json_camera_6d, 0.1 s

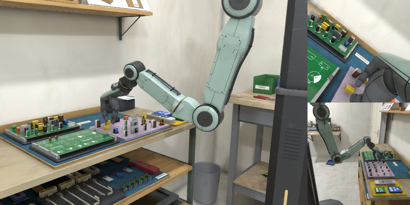R -195 73 1299, -6 97 25, -74 -21 64, 9, tips 20 36 149, 21 76 150, 8 52 90, -13 48 80. Base. Camera 418, 1 -98 -21
{"arm": {"position": [-0.195, 0.073, 1.299], "rotation": [-0.669, 0.147, -0.728, -0.741, -0.209, 0.639], "gripper": 0.009, "thumb": [0.020, 0.036, 0.149], "index": [0.021, 0.076, 0.150], "middle": [0.008, 0.052, 0.090], "ring": [-0.013, 0.048, 0.080]}, "base": [0.000, 0.000, 0.000]}

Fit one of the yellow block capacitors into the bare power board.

{"arm": {"position": [-0.196, 0.074, 1.300], "rotation": [-0.670, 0.149, -0.728, -0.740, -0.210, 0.639], "gripper": 0.009, "thumb": [0.020, 0.037, 0.149], "index": [0.021, 0.077, 0.150], "middle": [0.009, 0.052, 0.090], "ring": [-0.013, 0.048, 0.079]}, "base": [0.000, 0.000, 0.000]}
